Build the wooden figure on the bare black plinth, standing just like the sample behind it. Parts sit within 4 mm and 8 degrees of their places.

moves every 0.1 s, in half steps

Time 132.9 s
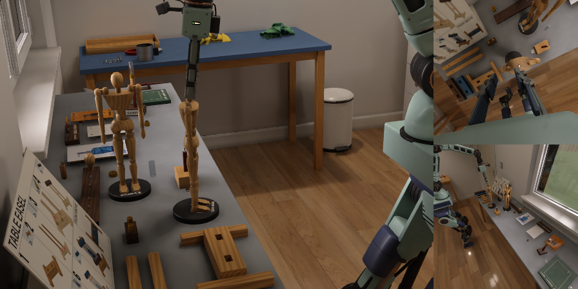C522 R481593572486599499500501600047e578509564

R500458500
R500476500
hold
hold
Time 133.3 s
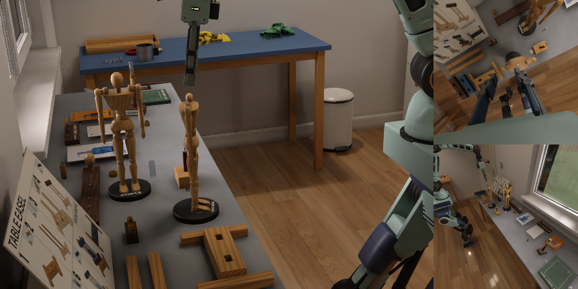C522 R481587572486599499500501600047e578509564

hold
hold
B501497500
B503493500
B506488500
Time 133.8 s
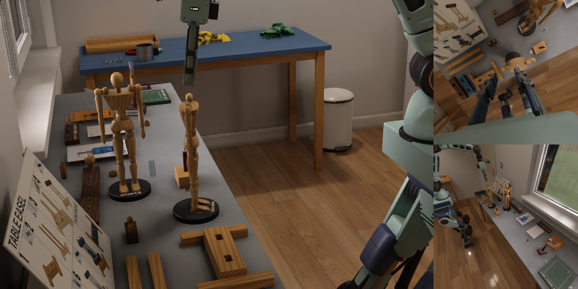C522 R481587573486599499500501600047e578509565

B508483500
B509478500
B511474500
B513471500
